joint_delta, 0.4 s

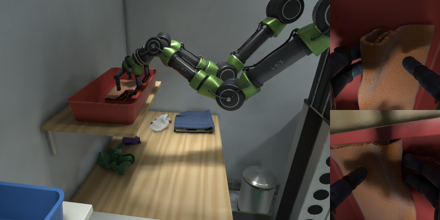R joints -11 34 90 -14 -65 -164, 761 -123 464, 33 0 -94, -94 9 -33, 43, tips 0 -30 146, 12 30 146, -12 29 147. L joints -18 36 85 -18 -64 -163, 762 45 464, 34 1 -94, 94 0 34, 43, tips 0 31 145, 12 -29 146, -12 -30 146. Torso joints 805. Base. Camera 461 937 806, 13 -89 -43, -99 -14 0

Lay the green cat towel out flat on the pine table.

R504558454525370482499t500500500m500499500 L508556454544376477499t500500500i500500500m500500500 B500500500
